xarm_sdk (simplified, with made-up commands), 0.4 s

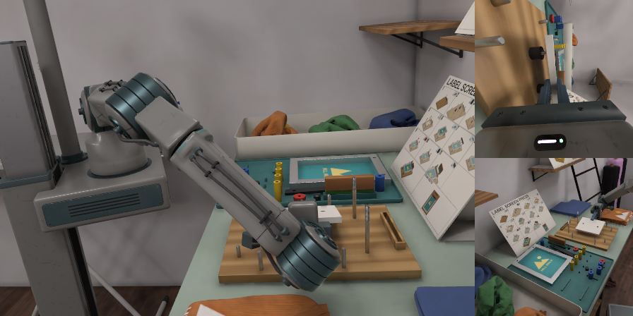R 404 -394 884, 33 91 -26, 8 24 97, 11. Base. Camera 148 -1045 1256, 20 93 -32, 96 -25 -10
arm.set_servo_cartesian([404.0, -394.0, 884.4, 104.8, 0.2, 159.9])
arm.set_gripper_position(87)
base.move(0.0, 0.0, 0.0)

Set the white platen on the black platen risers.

arm.set_servo_cartesian([405.5, -393.3, 874.1, 104.7, 0.2, 159.9])
arm.set_gripper_position(0)
